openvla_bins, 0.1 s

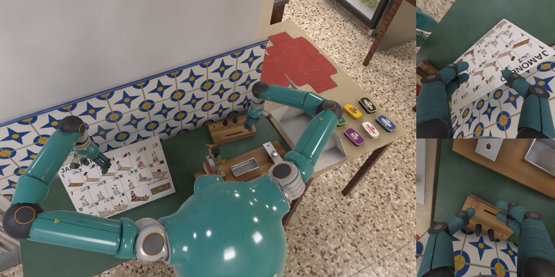R 217 -68 1504, -1 58 81, -65 62 -45, 37, tips 0 -28 145, 12 27 146, -12 27 146. L -413 99 1147, 1 57 82, -95 -26 19, 59, tips 0 39 145, 12 -38 147, -12 -38 147. Base. Camera 1336, -1 -57 -82

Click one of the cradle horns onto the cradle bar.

116 115 139 128 118 114 75 128 128 128 128 128 128 128 128 128 128 128 128 128 128 128 120 128 128 128 128 128 128 128 128 128 128 128 128
